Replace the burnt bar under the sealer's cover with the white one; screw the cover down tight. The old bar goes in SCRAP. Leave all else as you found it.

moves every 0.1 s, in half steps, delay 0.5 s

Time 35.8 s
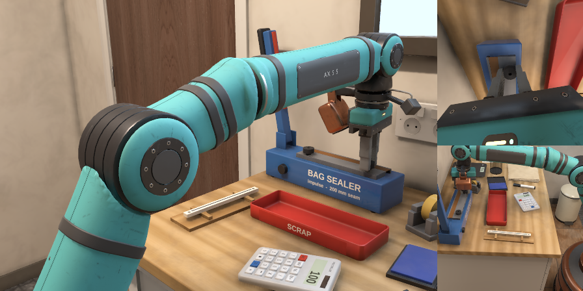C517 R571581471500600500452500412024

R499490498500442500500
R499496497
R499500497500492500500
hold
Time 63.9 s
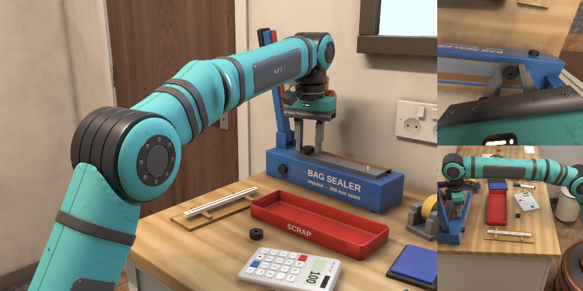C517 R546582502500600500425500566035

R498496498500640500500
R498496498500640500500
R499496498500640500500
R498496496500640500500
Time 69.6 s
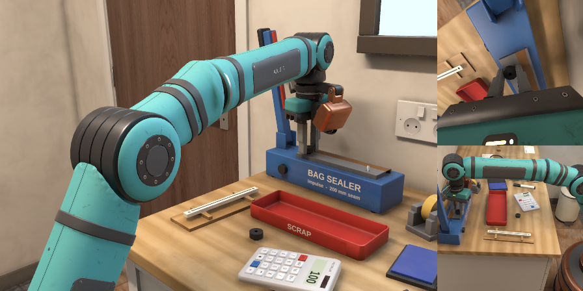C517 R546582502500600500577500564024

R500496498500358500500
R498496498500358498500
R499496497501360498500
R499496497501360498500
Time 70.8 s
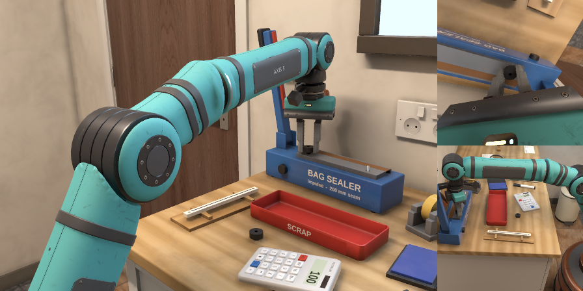C517 R546582502500600500403500525024

R500496498502586500500
R499496496500622500500
R499496496500634500500
R498496497500638500500
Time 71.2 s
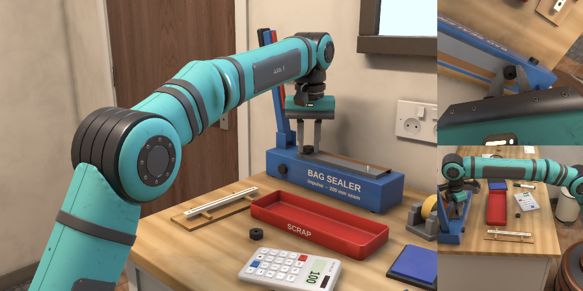C517 R546582502500600500402500519024

R497496497500640500500
R498496499500640500500
R499496497500640500500
R499498498500640500500
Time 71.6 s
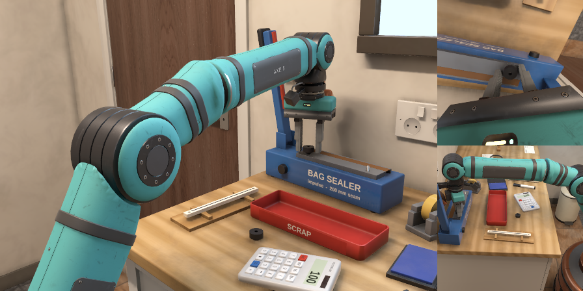C517 R546581502500600500419500559035

R498498498500640500500
R498496498500640500500
R499496498500640500500
R498496496500640500500
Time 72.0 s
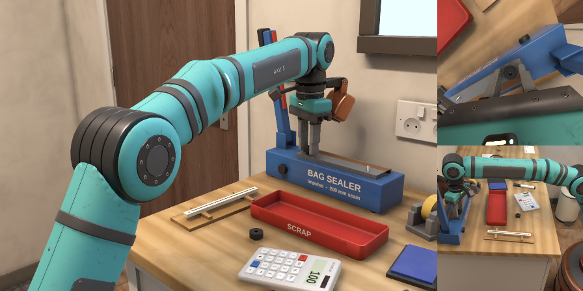C517 R546581502500600500492500600035

R499496496500640500500
R500496497500640500500
R499496497500628500465
R499498497500556500500
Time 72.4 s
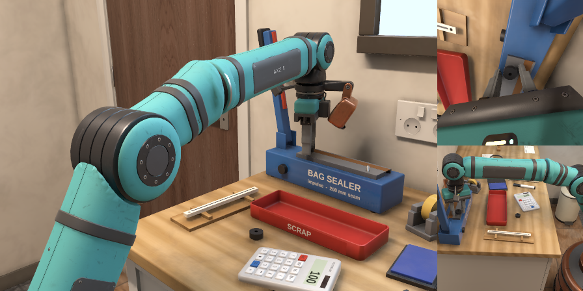C517 R546581502500600500555500583035

R498498498500472500500
R498498498500406500500
R498498498500374500500
R499498498500364500500
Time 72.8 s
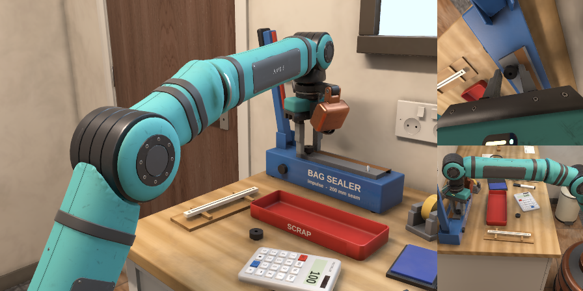C517 R546581502500600500599500513026

R499498497500362500500
R499498497500360500500
R500498497500360500500
R498498497500360500500
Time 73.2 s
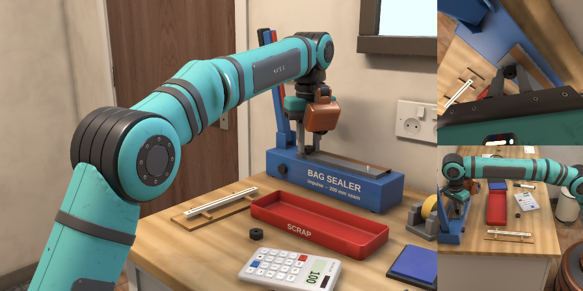C517 R546581502500600500595500531026

R498498496500360500500
R500498498500360500500
R498498498500360500500
R498498498500360500500
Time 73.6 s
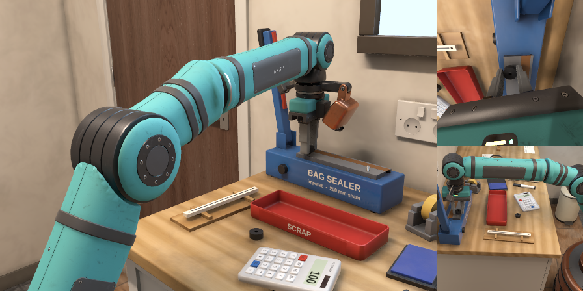C517 R546581502500600500547500588026

R499498497501358498500
R499498497501358498500
R498498496500366500500
R498498497500402500500
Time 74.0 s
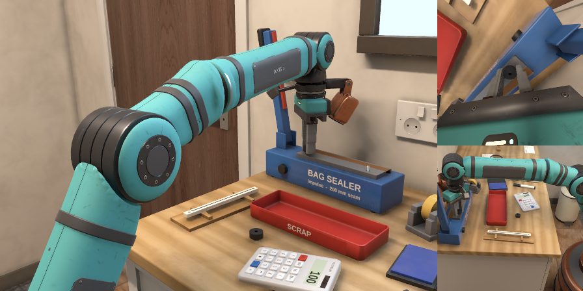C517 R546581502500600500464500593026

hold
hold
hold
hold
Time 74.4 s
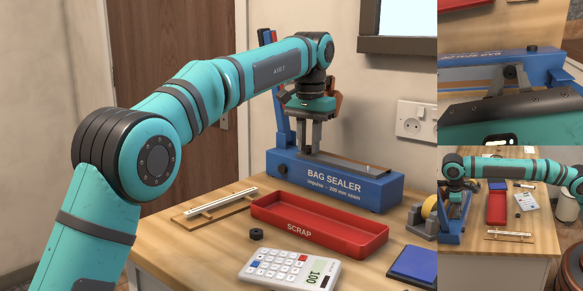C517 R546581502500600500409500542026

hold
R499498496500542500510
R499498496500586500509
R499498496500622500500
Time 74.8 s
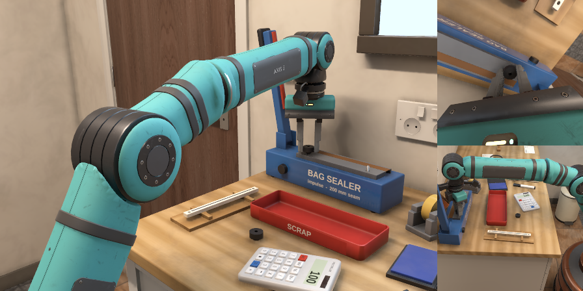C517 R546581502500600500402500519026

R499496498500634500500
R499496498500638500500
R499496498500640500500
R500496497500640500500
